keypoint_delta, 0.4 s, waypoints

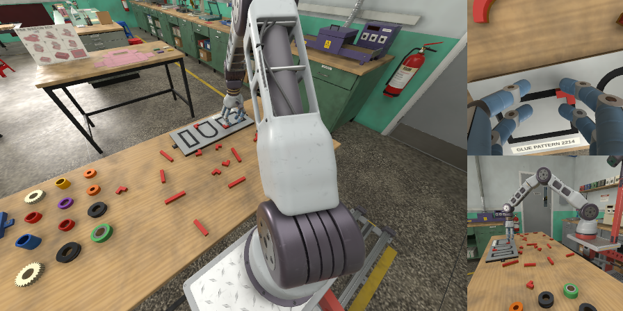R -3 510 723, -1 100 2, -90 0 -44, 35, tips 18 -25 146, 18 26 147, -18 25 147, -18 -25 147. Base. Head -36 47. Camera 574, 0 74 68, 100 0 0

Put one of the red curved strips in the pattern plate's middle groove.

R610516459502499486500499521t500500500i500500500m500500500r500500500 B500500500 E501500
